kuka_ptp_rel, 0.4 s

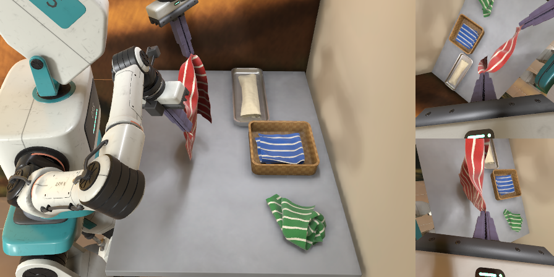R joints 131 34 -88 120 -72 80 24, 382 -47 250, 42 22 -88, 84 -46 29, 2. L joints 154 32 -111 93 -49 97 2, 404 158 344, 24 1 -97, -78 -59 -20, 2. Torso joints 301. Base. Camera 357 -829 938, 8 72 -68, 99 -10 0

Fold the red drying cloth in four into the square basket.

R: PTP_REL {A1 1.83, A2 -3.44, A3 2.08, A4 -5.44, A5 6.34, A6 6.95, A7 -7.39}
R: GRIP(0.5)
L: PTP_REL {A1 -1.48, A2 6.07, A3 3.26, A4 5.90, A5 -0.92, A6 -0.84, A7 -10.08}
L: GRIP(2.9)
